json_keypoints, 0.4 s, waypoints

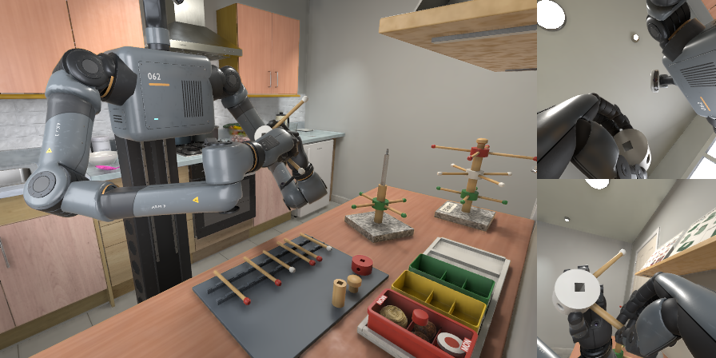R 459 84 328, -24 80 -54, 39 59 70, 2, tips 16 37 123, 24 56 124, 6 55 124, -14 43 56. L 386 104 361, -17 -90 41, 27 -44 -86, 46, tips 19 -14 124, 26 -76 125, 6 -76 125, -14 -43 56. Base. Camera 872 -457 474, -62 72 -30, 76 65 0
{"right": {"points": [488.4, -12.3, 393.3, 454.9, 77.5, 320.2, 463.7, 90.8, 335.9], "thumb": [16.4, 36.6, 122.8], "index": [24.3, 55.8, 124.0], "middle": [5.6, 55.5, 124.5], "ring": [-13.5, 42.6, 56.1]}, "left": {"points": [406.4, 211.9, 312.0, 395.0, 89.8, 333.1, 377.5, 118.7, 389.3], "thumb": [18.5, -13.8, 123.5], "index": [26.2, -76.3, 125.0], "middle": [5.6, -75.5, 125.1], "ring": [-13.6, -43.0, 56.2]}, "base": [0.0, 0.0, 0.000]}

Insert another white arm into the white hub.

{"right": {"points": [483.2, -13.5, 392.0, 448.3, 77.4, 321.2, 457.2, 89.2, 334.7], "thumb": [23.8, 72.5, 103.1], "index": [22.3, 35.3, 113.4], "middle": [5.6, 39.4, 115.2], "ring": [-13.4, 42.6, 56.0]}, "left": {"points": [408.6, 212.8, 310.6, 396.4, 93.8, 337.6, 382.8, 116.1, 381.5], "thumb": [20.2, -54.3, 111.3], "index": [24.2, -51.4, 118.0], "middle": [5.6, -52.0, 116.1], "ring": [-13.5, -43.1, 56.2]}}
